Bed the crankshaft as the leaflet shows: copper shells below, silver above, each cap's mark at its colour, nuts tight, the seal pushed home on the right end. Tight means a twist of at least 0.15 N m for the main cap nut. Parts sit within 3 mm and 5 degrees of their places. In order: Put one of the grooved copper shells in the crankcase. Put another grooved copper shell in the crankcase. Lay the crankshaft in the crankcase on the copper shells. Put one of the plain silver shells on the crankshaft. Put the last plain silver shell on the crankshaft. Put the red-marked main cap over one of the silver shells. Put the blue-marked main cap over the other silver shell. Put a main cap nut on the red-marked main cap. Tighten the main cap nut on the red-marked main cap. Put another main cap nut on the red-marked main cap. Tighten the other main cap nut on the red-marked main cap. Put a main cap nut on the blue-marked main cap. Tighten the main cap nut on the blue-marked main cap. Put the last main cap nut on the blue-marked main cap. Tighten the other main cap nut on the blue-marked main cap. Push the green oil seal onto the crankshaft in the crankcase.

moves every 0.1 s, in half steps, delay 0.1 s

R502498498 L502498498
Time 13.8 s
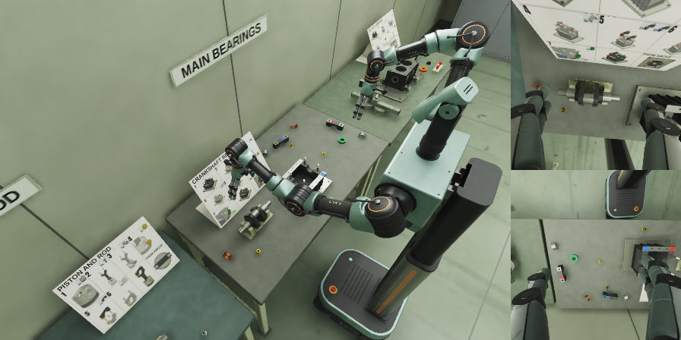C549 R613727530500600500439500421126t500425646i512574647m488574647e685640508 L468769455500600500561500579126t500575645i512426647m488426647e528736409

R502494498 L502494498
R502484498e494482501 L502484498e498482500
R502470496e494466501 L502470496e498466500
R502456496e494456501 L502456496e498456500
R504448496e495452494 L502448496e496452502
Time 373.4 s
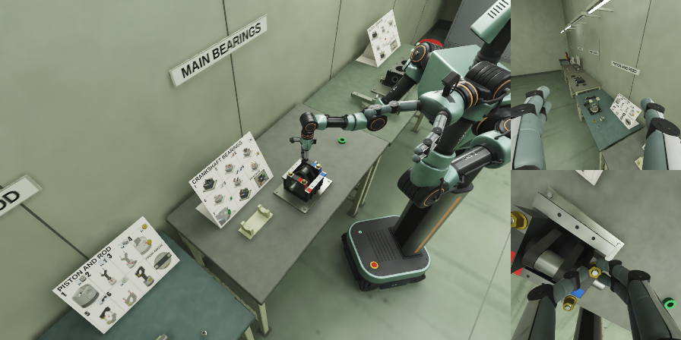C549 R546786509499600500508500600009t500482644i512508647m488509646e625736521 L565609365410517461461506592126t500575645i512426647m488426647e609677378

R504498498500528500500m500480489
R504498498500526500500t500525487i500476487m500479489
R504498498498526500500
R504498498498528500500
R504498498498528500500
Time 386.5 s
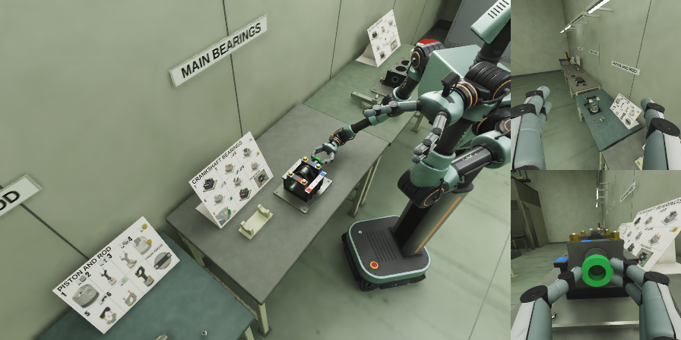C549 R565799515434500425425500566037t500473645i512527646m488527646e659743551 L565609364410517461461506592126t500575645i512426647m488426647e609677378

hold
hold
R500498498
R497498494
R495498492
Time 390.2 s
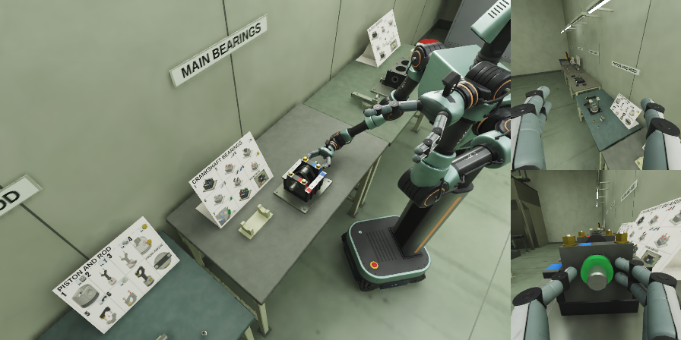C549 R559800507434500425425500566055t500463645i512536646m488536646e654744546 L565609365410517461461506592126t500575645i512426647m488426647e609677378

R502496502
R509496509t500500501
R518498518
R527496530
R536490539498498500500
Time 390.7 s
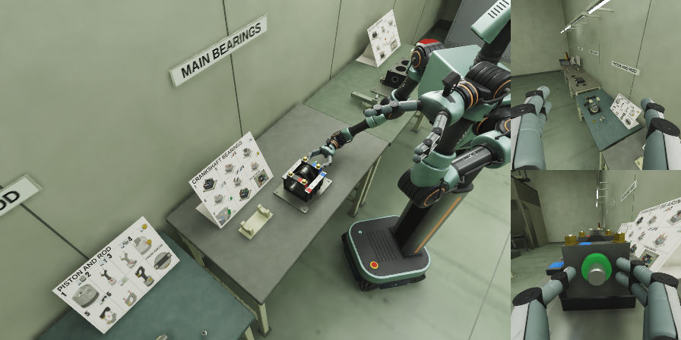C549 R561799510434500425425500566057t500462646i512537646m488536646e656744547 L565609364410517461461506592126t500575645i512426647m488426647e609677378

R543482546
R545476550
R541474546
R529476533500500502500
R518484518
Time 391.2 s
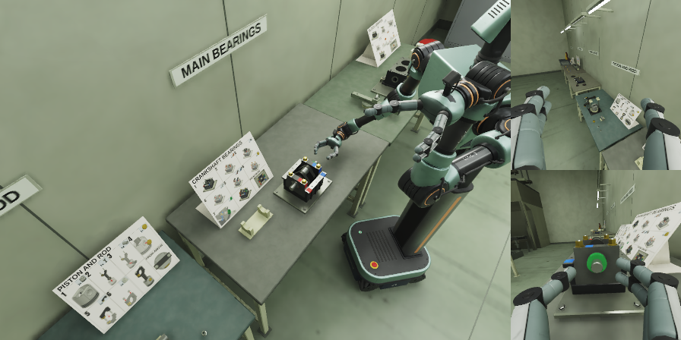C549 R571794522435500424424500565057t500462646i512537646m488536646e667741558 L566609365410517461461506592126t500575645i512426647m488426647e609677378

hold
hold
hold
hold
hold
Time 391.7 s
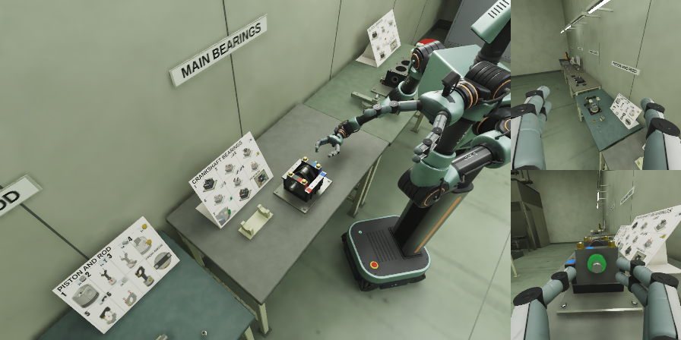C549 R573793523435499424424500565057t500462646i512537646m488536646e669740560 L565609365410517461461506592126t500575645i512426647m488426647e609677378

hold
hold
hold
hold
hold
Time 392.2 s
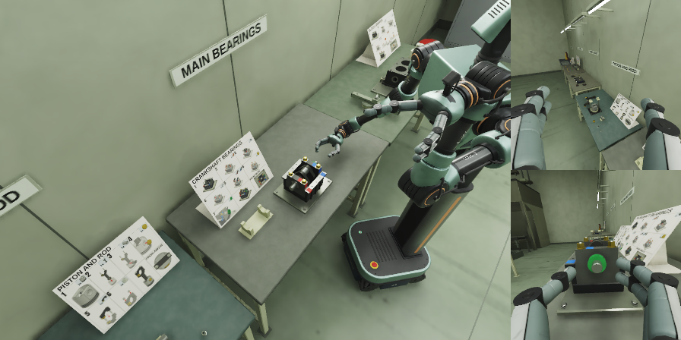C549 R573793523435499424424500565057t500462646i512537646m488536646e669740560 L565609365410517461461506592126t500575645i512426647m488426647e609677378

hold
hold
hold
hold
hold
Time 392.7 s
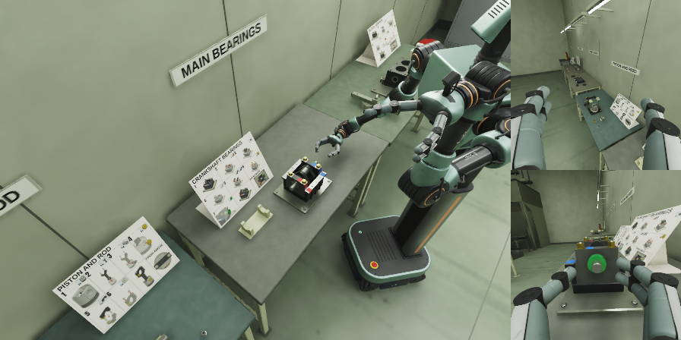C549 R573793523435499424424500565057t500462646i512537646m488536646e669740560 L565609365410517461461506592126t500575645i512426647m488426647e609677378

done
